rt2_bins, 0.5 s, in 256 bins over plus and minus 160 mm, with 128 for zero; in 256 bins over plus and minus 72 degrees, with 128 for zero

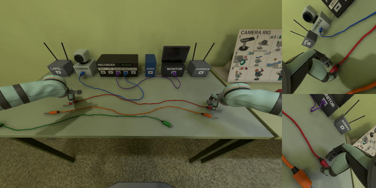R 527 -399 23, -5 -13 -99, 95 -31 -1, 28, tips 13 19 104, 17 60 105, 3 61 105. L 570 411 24, -7 13 -99, -89 -46 0, 25, tips 13 -21 104, 17 -58 105, 4 -60 105. Base. Head 0 32. Camera 194 0 446, 72 0 -70, 0 -100 0

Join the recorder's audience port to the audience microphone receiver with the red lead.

0 128 128 122 128 128 128 164 128 127 128 128 129 128 128 128 128 128 128 122 128 128 128 166 128 130 129 128 125 129 128 127 129 128 128 128 128 128
